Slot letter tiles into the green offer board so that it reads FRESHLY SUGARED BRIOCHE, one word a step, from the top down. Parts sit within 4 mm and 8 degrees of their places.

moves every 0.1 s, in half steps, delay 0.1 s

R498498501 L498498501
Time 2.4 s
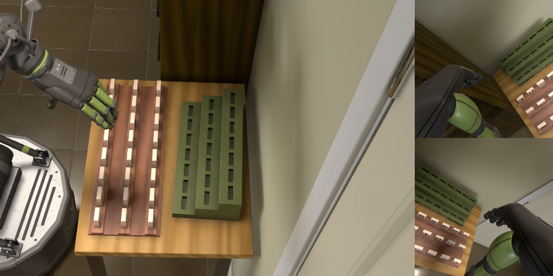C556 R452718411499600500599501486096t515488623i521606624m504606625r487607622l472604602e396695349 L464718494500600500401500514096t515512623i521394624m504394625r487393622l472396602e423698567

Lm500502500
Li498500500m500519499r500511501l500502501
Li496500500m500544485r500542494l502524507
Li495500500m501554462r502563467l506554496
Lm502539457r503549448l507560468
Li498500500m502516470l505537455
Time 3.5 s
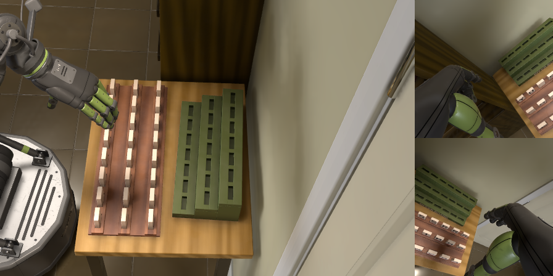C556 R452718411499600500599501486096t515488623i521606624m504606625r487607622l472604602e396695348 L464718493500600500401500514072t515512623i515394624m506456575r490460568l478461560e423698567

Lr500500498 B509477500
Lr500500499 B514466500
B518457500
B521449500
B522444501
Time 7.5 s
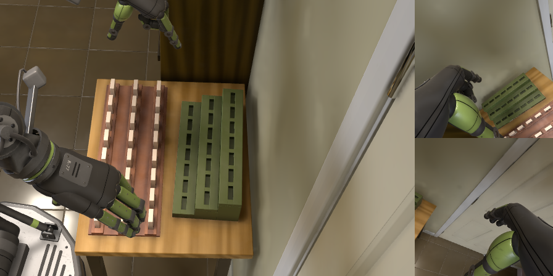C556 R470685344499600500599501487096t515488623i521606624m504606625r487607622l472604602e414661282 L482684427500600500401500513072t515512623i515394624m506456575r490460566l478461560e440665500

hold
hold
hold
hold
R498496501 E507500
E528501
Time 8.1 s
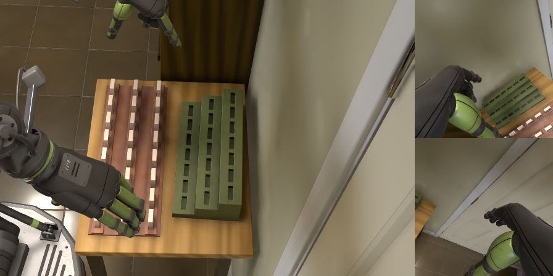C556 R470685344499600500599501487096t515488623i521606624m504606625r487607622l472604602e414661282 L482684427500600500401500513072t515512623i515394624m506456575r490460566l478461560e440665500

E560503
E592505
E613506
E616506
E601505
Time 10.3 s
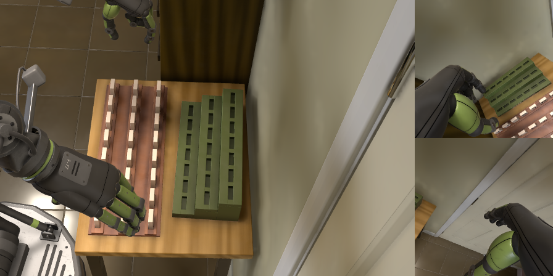C556 R470685344499600500599501487096t515488623i521606624m504606625r487607622l472604602e414661282 L473705446500600500400500510027t515483625i515426626m506456574r490460566l478461560e419677519

L472576551t500491500i500505500
L473578554500496500500t500496499i500507499l501500499
L473578552t501483495i502522494m500500497r500500498l501500498
L474578550500496500500t500493498i500507498m500500499r500500499l500500499
L473578547t501483496i502512496m500500498r500500498l500500498
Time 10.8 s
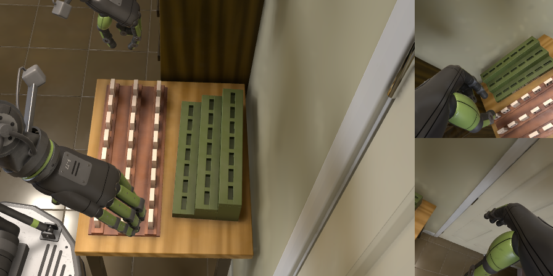C556 R470685344499600500599501487096t515488623i521606624m504606625r487607622l472604602e414661282 L466727460500600500400500506001t516467622i517445622m506456573r490460565l479461559e397679528

L473580547500496500500t499507502i498488503m500500502r500500501l500500501
L475580548t499509503
L476580546500496500500
L477580544
L477582544501496498500
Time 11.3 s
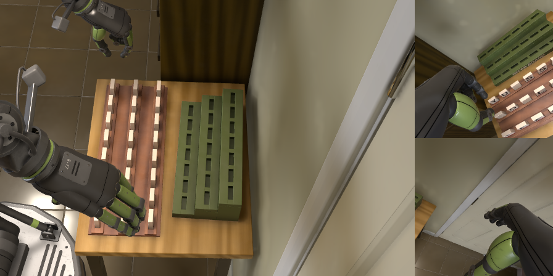C556 R470685344499600500599501487096t515488623i521606624m504606625r487607622l472604602e414661282 L460750474500600499400500503011t515472624i515434625m506456575r490460566l479461559e386677530

L477584543
L478584541500498500500
L480582537500498500500
L483574530
L487562520
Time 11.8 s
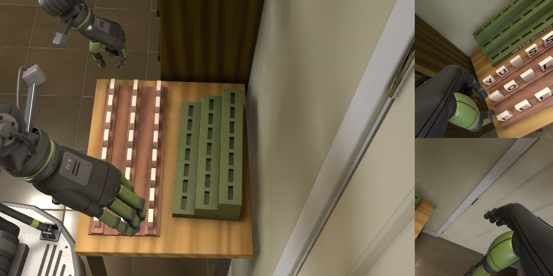C556 R470685344499600500599501487096t515488623i521606624m504606625r487607622l472604602e414661282 L454774485500600499400500501012t515473625i515434625m506456575r490460566l479461559e388679530

L493546512
L496532505
L498514499
L498502499
hold
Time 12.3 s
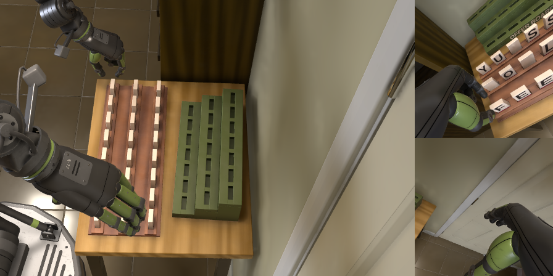C556 R470685344499600500599501487096t515488623i521606624m504606625r487607622l472604602e414661282 L453784487500600499400500501012t515473625i515434625m506456575r490460566l479461559e391682529

hold
hold
hold
L499496497
L499494497
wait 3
L499508497
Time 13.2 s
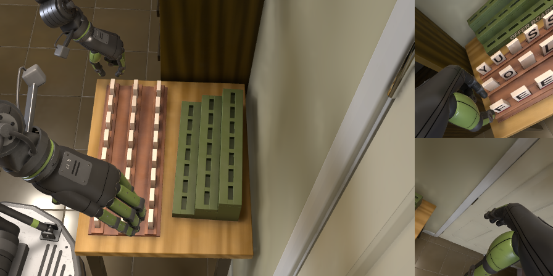C556 R470685344499600500599501487096t515488623i521606624m504606625r487607622l472604602e414661282 L453783487500600500400500501012t515473625i515434625m506456575r490460566l479461559e391682529

L500518496503498499500
L501528494
L502532496t500498499
L499530497t501493499i501503500m500500499r500500499
L498526499t500494500i500503500m500500499r499500500
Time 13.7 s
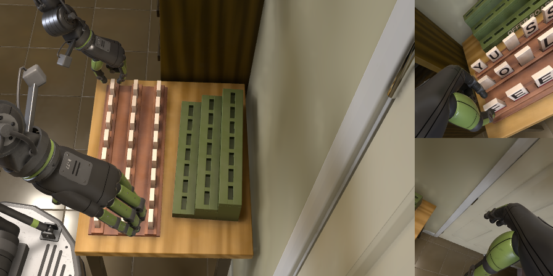C556 R470685344499600500599501487096t515488623i521606624m504606625r487607622l472604602e414661282 L454791487500600501400500500009t515470624i515435625m506456574r490460566l479461559e396687528

L498518499i500504500m499500500
L498510499t500497500i500504500m500500501r500500501
L498504499t500496500i500504500
Lt500496500i500504500
Lt500496500i501504500
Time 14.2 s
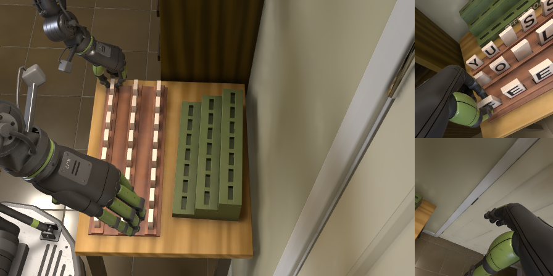C556 R470685345499600500599501487096t515488623i521606624m504606625r487607622l472604602e414661282 L454794487501600501400501500001t515464624i516440625m506456575r490460566l479461560e398689527

L498494499t500499500i500501500
L498484499t501495498i501505498m500500498r500500498l500500499
L503472497t501491496i501509496m500500497r500500497l501500497
L516454494m500500497r500500497
L533440490t500491497m500500497r500500497l501499497
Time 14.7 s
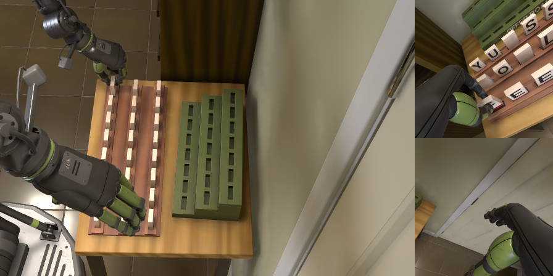C556 R470685345499600500599501487096t515488623i521606624m504606625r487607622l472604602e414661282 L455789486501600501400501500000t515463624i516442625m506456572r490460564l479461557e396686528

L558440486500502500500i501508498m500500497r500500497
L579448484m500500497r500500497l500500498
L591456480500502500500t501491498m500500497r500500497l500500498e543508490
L594462479e555508484
L596466480m500500497r500499497l500499498e564508477
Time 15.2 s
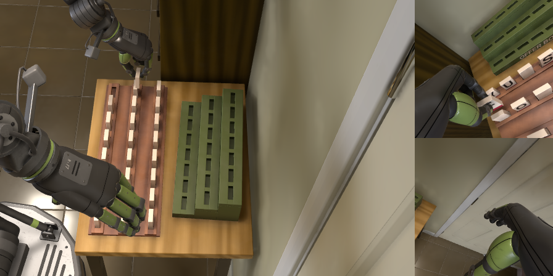C556 R470685344499600500599501487096t515488623i521606624m504606625r487607622l472604602e414662282 L477775482501600501400501501000t515462624i516441625m507456568r490460559l479460554e403686526

L594472479500502500500
L596474478m500500497l500499498
L596478478501502498500m500500497r499499499
L598482479
L598486479
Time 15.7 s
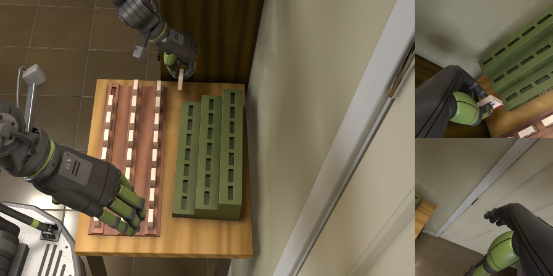C556 R470685344499600500599501487096t515488623i521606624m504606625r487607622l472604602e414661282 L504770476500600501400500503000t515462624i516441625m507456563r490459557l478459551e422689517

L600488480501502498500m500499499r500499499l500499499
L596494480e573504438
L583498484
L569504486
L545514491
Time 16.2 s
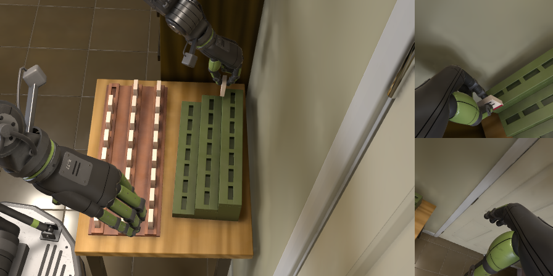C556 R470685344499600500599501487096t515488623i521606624m504606625r487607622l472604602e414661282 L529769471500600501400500504000t515462624i516441625m507455563r490458556l478458551e439691501

L526516496
L510510498
hold
hold
hold
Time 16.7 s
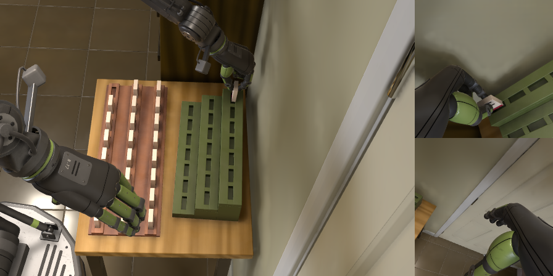C556 R470685344499600500599501487096t515488623i521606624m504606625r487607622l472604602e414661282 L533772471501600501400501504000t515462624i516441625m507455563r490458556l478458551e442693497

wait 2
L496498500
hold
L496498498500502500500
Lt502491497r500499500
hold
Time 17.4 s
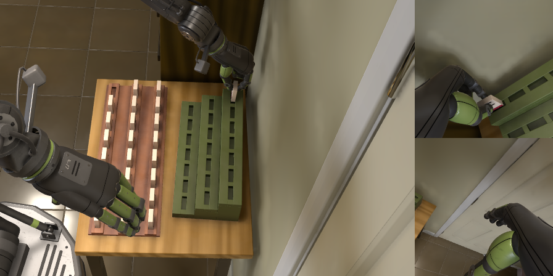C556 R470685344499600500599501487096t515488623i521606624m504606625r487607622l472604602e414661282 L533772471501600501400501505000t515462624i516441625m507455563r490458556l478458551e442693497

hold
L496498498499496497500
L494500498496492494500
L494504498498494495500
L496508498
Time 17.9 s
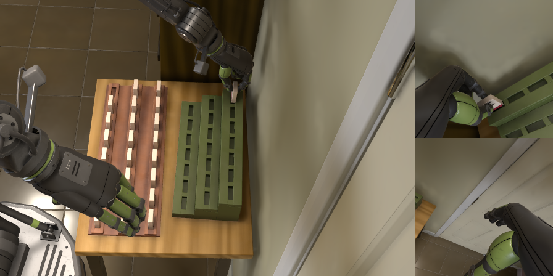C556 R470685344499600500599501487096t515488623i521606624m504606625r487607622l472604602e414661282 L532773471504600499400504501000t515462624i516441625m507455563r490457556l478458551e441694498

L496510498
L498508499
L498508499
L498508499
hold
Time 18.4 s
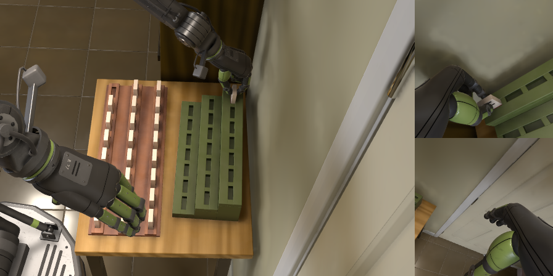C556 R470685344499600500599501487096t515488623i521606624m504606625r487607622l472604602e414661282 L532776470504600499400504501000t515462624i516441625m507455563r490457556l478458551e441696497

L496502498
hold
hold
L498498499
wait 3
L498496499
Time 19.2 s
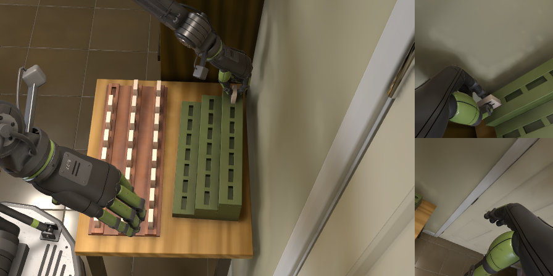C556 R470685344499600500599501487096t515488623i521606624m504606625r487607622l472604602e414662282 L532776470504600499400504501000t515462624i516441625m507455563r490457556l478458551e441696497

hold
L498498499
hold
Lt501493498i501507498
Lt500498499i500503499
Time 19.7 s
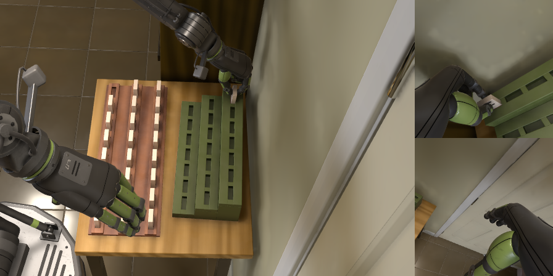C556 R470685344499600500599501487096t515488623i521606624m504606625r487607622l472604602e414661282 L532776470504600499400504501000t515462624i516441625m507455563r490457556l478458551e441696497

L496500498t500501500i500499500
Lt500503500i500497500
hold
L498500499
L498496499t500503500m500501503r500501502l500501502
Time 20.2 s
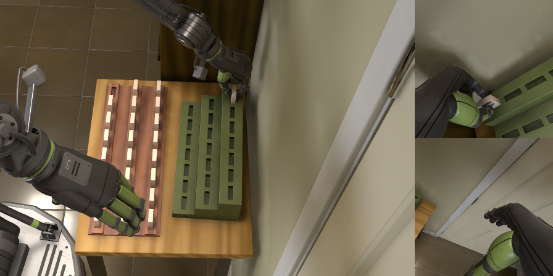C556 R470685344499600500599501487096t515488623i521606624m504606625r487607622l472604602e414661282 L532777470504600499400504501004t515465624i516438625m507455563r490457556l478458551e441696497

L498482499m500501504r500503504l500501503
L496466498t500506500i499496500m500501508r500502506l501502506
L486454483t500506500r500501504l501501503
L472450464t500504500l501502503
L455460442i500499500m499500502r500500502l501501503
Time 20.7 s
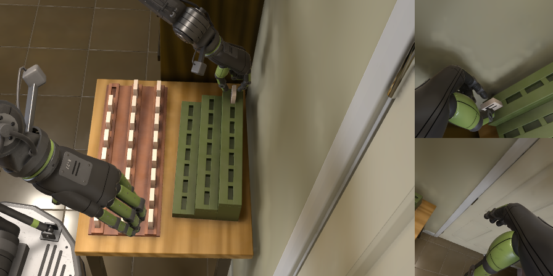C556 R470685344499600500599501487096t515488623i521606624m504606625r487607622l472604602e414661282 L529768467504600500400504501012t515472624i515434625m507456571r490460562l479460556e439692501

L443476421m499500502
L438492412499500502500m500500502r500500502l500500502e503496497
L435502413m500500502r500500502
L435508413501500503500m500500502r500500502l500500501
L437514414
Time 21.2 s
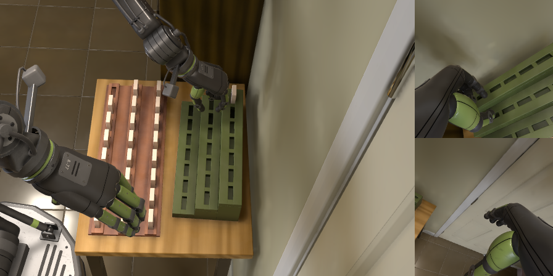C556 R470685344499600500599501487096t515488623i521606624m504606625r487607622l472604602e414661282 L513767444503600500400503501012t515472624i515434625m506457574r490460565l479461559e439692501

L437518414501502503500
L438522417e522520464
L438526417499500502500e523526457
L439532419e523530451
L441536420499500502500
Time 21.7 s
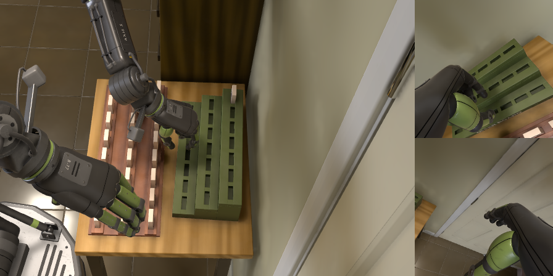C556 R470685344499600500599501487096t515488623i521606624m504606625r487607622l472604602e414662282 L496774421502600500400502501012t515472624i515434625m506457574r490460566l479461559e445699491

L442540423501500503500
L450542435
L462542451
L476538470
L487532486
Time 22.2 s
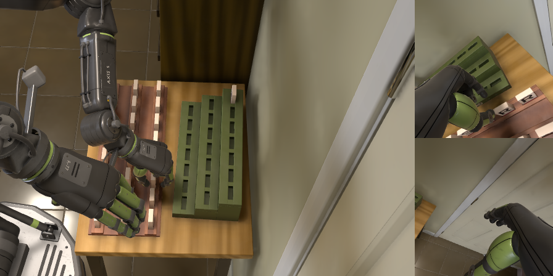C556 R470685344499600500599501487096t515488623i521606624m504606625r487607622l472604602e414662282 L485785405501600500400501501012t515472624i515434625m506457574r490460566l479461559e447710478

L493518495
hold
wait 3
L499498502
L498500504
hold
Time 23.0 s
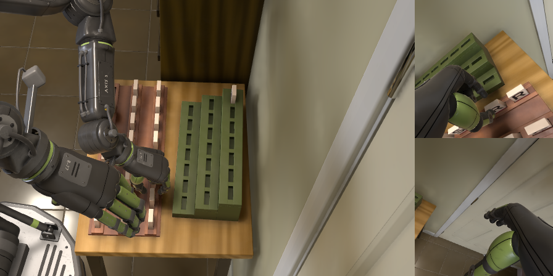C556 R470685344499600500599501487096t515488623i521606624m504606625r487607622l472604602e414662282 L484788405500600500400500501012t515472624i515434625m506457574r490460566l479461559e447712477

L499498502
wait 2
L497506501
L498514499i500501500e501502492
L496520498t501495499i501505499m500500499r500500499l500500499
L498520499t500496500i500505500m500499500r500500501l501500500
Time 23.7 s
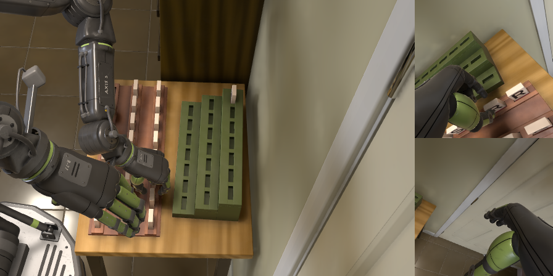C556 R470685344499600500599501487096t515488623i521606624m504606625r487607622l472604602e414661282 L484790405500600500400500501012t515472624i515434625m506457574r490460566l479461559e446712476

L497518501t500496500i500504500r500500501l500500501
L499510502i500504501m500500501l500500501
Lt500497500i500505500
L497500501t500497500i501506500
Lt500497501i501506500
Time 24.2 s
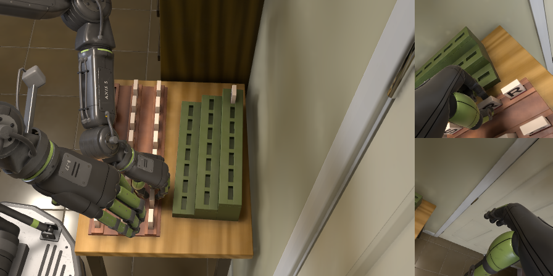C556 R470685344499600500599501487096t515488623i521606624m504606625r487607622l472604602e414661282 L484794405500600500400500501003t515467624i516442626m506456575r490460567l479461560e446714475

L497496501t500501500i500502499
L497486501t500496499i500505498m500500499r500500499l500500499
L499472502t501491497i501508497m500500497r500500497l501500497
L504448506t501489497i501509497
L512430514t501489497i502510497m500500497r500500497l501499497e511460520
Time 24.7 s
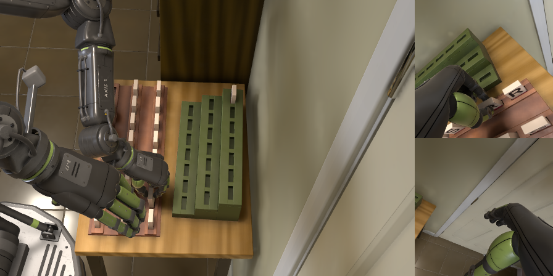C556 R470685344499600500599501487096t515488623i521606624m504606625r487607622l472604602e414661282 L484790405500600500400500501000t515466624i516444626m506456573r490460565l479461558e446711477

L523424527m500500497r500500497l501500497e508450532
L536424544m500500497r500500497l500500498e502448542
L549434558m500500497r500500497l500500498e495450548
L555448565e488458547
L561460572m500500497r500499497l500499498e486464542
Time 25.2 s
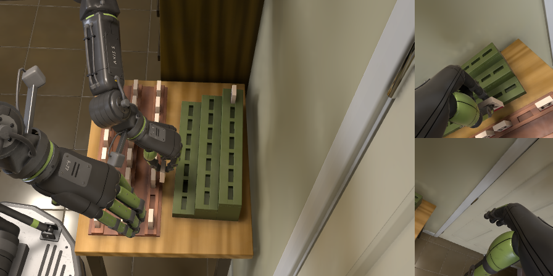C556 R470685344499600500599501487096t515488623i521606624m504606625r487607622l472604602e414661282 L494771416501600500400501501000t515465624i517444626m506456568r490460560l479461554e446698489

L562470573499502497500e483472540
L563478575m500500497r500499498l500499498e483478534
L563484575e487482525
L565490576m500499498r499499498l500499499e490486518
L565496576e493490512
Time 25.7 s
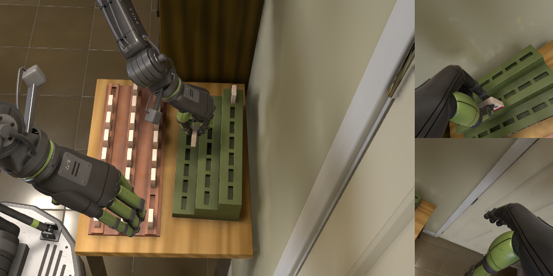C556 R470685344499600500599501487096t515488623i521606624m504606625r487607622l472604602e414662282 L512765436501600500400501502000t515465624i517444626m506456564r490459557l479459552e442692497

L563502575501502498500e498496504
L560510574e502504496
L553514564e504508491
L542518549e509510484
L526522531501500498500e509512484
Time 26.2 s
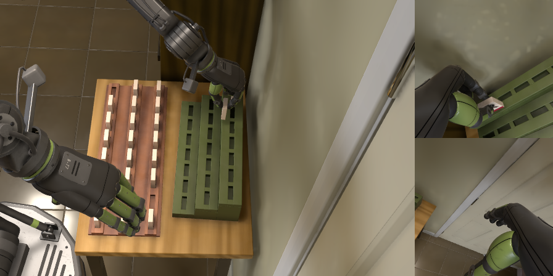C556 R470685344499600500599501487096t515488623i521606624m504606625r487607622l472604602e414662282 L529768455501600500400502503000t515465624i517444626m506455564r490458556l478459551e443693496

L514520519
L505512509t502490497m500500499r500499499
hold
hold
hold
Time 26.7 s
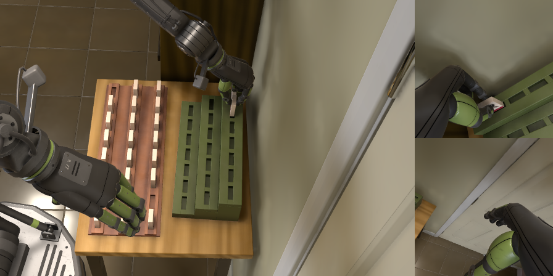C556 R470685344499600500599501487096t515488623i521606624m504606625r487607622l472604602e414662282 L532771459502600500400502503000t515465624i517444626m506455563r490457556l478459551e443694495

hold
L496498498
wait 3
L498500499499496497500
L500502500499494497500
L500506500500496500500
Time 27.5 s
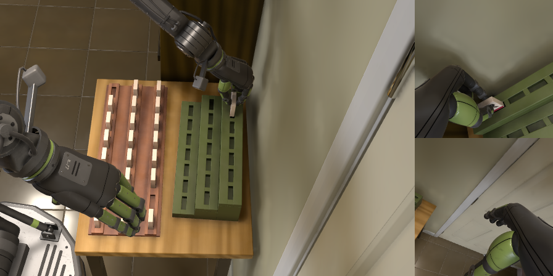C556 R470685344499600500599501487096t515488623i521606624m504606625r487607622l472604602e414662282 L532772459503600500400503501000t515465624i517444626m506455563r490457556l478459551e443695495

L499508497500498500500
L498508499
L498508499
L498508499
L498508499
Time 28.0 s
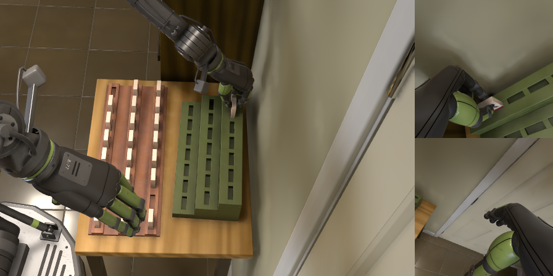C556 R470685344499600500599501487096t515488623i521606624m504606625r487607622l472604602e414662282 L532775459503600499400503500000t515465624i517444626m506455563r490457556l478459551e444697493

L498506499
Lt503490497
L496502500
hold
hold
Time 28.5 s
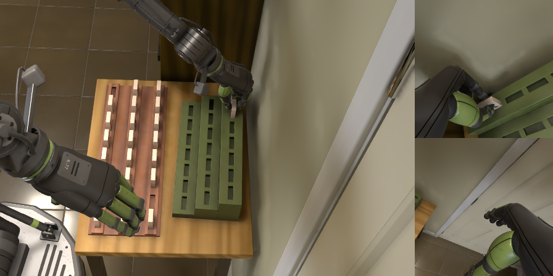C556 R470685344499600500599501487096t515488623i521606624m504606625r487607622l472604602e414662282 L532776459503600499400503500000t516465624i517445626m506455563r490457556l478459551e444697493

L498498499
hold
hold
hold
L498498499
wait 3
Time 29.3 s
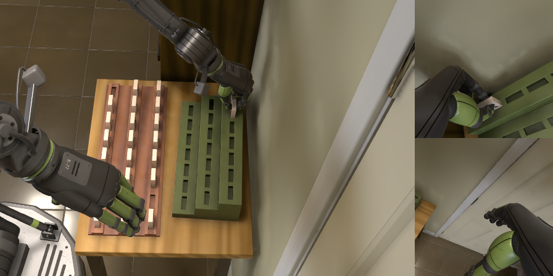C556 R470685344499600500599501487096t515488623i521606624m504606625r487607622l472604602e414662282 L532776459503600500400503500000t516465624i517444626m506455563r490457556l478459551e444697493

Lt502492498i501508497
Lt501497499i500503499
L496502500t500501500i500499500
Lt500503500i500497500
Lt500504500i500496500
hold
Lt500501500i499496500m500500502r500501502l500501502
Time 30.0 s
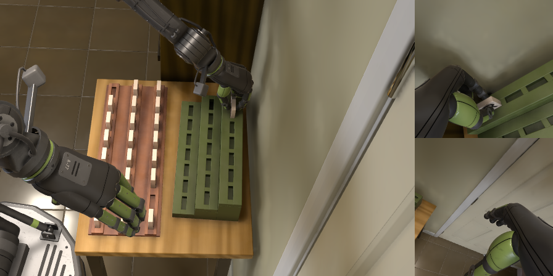C556 R470685344499600500599501487096t515488623i521606624m504606625r487607622l472604602e414662282 L532777459503600500400503500006t516469624i517441626m506455563r490457556l478459551e444697493

Lt500499500m500503504r500503503l500501504
L498494499m500500505r500502506l500501503
L498482499m500500504r500501504l501501505
L496468498t499504500i499496500m500498505l501501504
L480456502m500500506r500500502l501501504
